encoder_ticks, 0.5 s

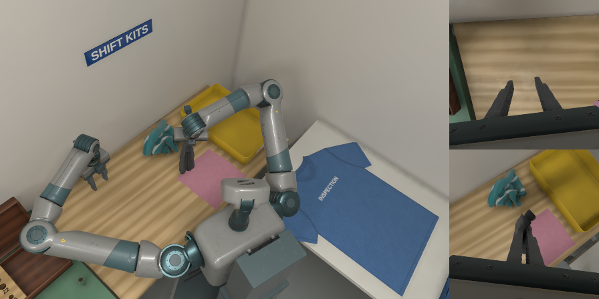R joints 126 18 -87 115 -73 99 -60, 488 -40 1077, 36 -15 -92, -41 -91 -1, 8. L joints 108 57 -91 107 103 -100 76, 555 340 951, 0 0 -100, 41 -91 0, 51. Torso joints 549. Base. Camera -284 413 2253, 46 -39 -80, -52 -85 11
3484,2252,1054,3359,1213,3174,1371,8,3272,2691,1018,3267,3225,906,2912,51,549,0,0,2048

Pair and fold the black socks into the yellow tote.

3500,2405,926,3263,1170,3197,1278,5,3273,2693,1018,3268,3225,905,2912,51,548,0,0,2048
